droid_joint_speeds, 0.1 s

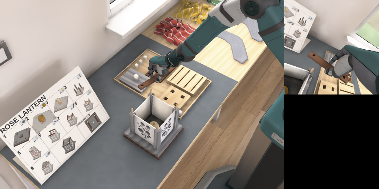R joints 88 43 110 -11 16, 106 -576 224, 17 -3 -99, -18 -98 0, 9, tips 15 30 125, 15 64 125, 7 44 68. Torso joints 780. Base. Camera 813 -26 1197, -48 -42 -77, -65 76 -1

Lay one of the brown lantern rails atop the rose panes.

[-0.21, -0.28, 0.52, -0.18, -0.09, 1.00, 0.000, 0.000, 0.000, 0.000, 0.000, 0.000, 0.000, 0.000, 0.000, 0.000, 0.000, 0.000, 0.00]
